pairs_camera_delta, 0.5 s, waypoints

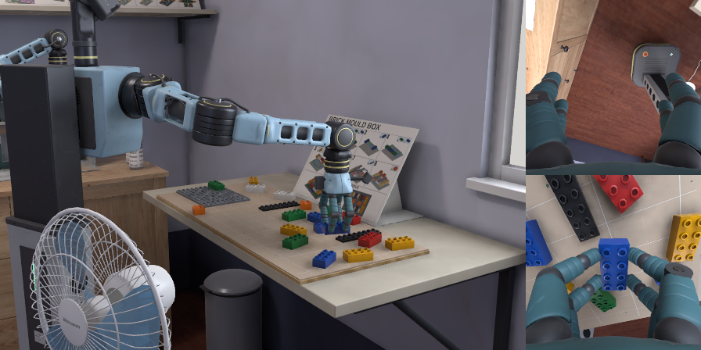R 179 121 1486, 1 98 22, 21 21 -96, 25, tips 19 -20 129, 19 21 131, -19 21 131, -19 -20 131. L -694 -242 2079, 0 98 22, 83 12 -54, 112, tips 19 66 131, 19 -66 131, -19 -66 131, -19 66 131. Base. Camera 510, -1 -98 -22

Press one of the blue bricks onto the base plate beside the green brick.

R: position x=-100 y=-48 z=+164 rotation rx=+0.2 ry=+22.8 rz=+5.3 grip=-15 thumb thumb_x=+0 thumb_y=+22 thumb_z=-10 index index_x=+0 index_y=-37 index_z=-21 middle middle_x=+0 middle_y=-37 middle_z=-22 ring ring_x=+0 ring_y=+37 ring_z=-21 | L: position x=+0 y=+0 z=+1 rotation rx=-0.1 ry=+0.0 rz=-0.1 | base forward=+0 left=+0 turn_left=+0.0
